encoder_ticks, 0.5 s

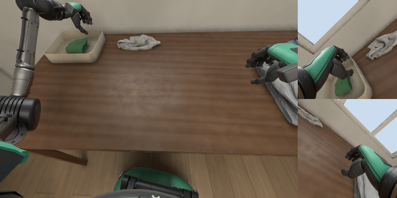R joints 18 58 -1 138 41 -69 34, 497 -232 955, 34 6 -94, 92 17 34, 40, tips 15 20 124, 21 74 126, 4 74 125, -13 75 121, -28 77 109. L joints 50 39 -2 80 43 -63 -7, 689 434 962, 37 -1 -93, -93 3 -37, 40, tips 15 -20 124, 21 -75 125, 4 -76 125, -13 -76 122, -28 -78 109. Torso joints 196. Base. Head 12 45. Camera 156 17 1231, 55 15 -82, 20 -98 -4
2249,2709,2033,3616,2510,1262,2430,40,15,20,124,21,74,126,4,74,125,-13,75,121,-28,77,109,2622,2497,2030,2959,2540,1337,1964,40,15,-20,124,21,-75,125,4,-76,125,-13,-76,122,-28,-78,109,196,0,0,2048,2184,2561

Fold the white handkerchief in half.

2249,2709,2033,3616,2510,1262,2430,40,15,19,125,21,74,126,4,75,125,-13,75,121,-28,77,109,2667,2441,1954,2934,2468,1297,2028,41,15,-19,124,21,-74,125,4,-75,125,-13,-75,122,-28,-78,109,196,0,0,2048,2183,2561
